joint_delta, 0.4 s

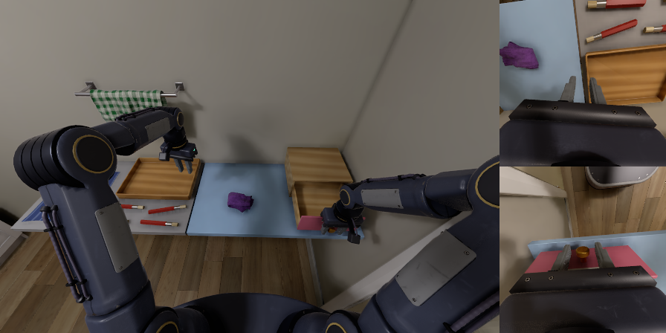R joints 3 21 -9 122 -29 35 12, 375 -280 840, 4 0 -100, 0 100 0, 46. L joints -3 36 -6 74 -18 70 -6, 556 263 951, 1 1 -100, 19 98 1, 26. Torso joints 467. Base. Camera 54 2 1483, 70 2 -71, 3 -100 0

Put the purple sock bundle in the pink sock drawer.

R500500500500500500501500 L511502504491510508490500 B500500500
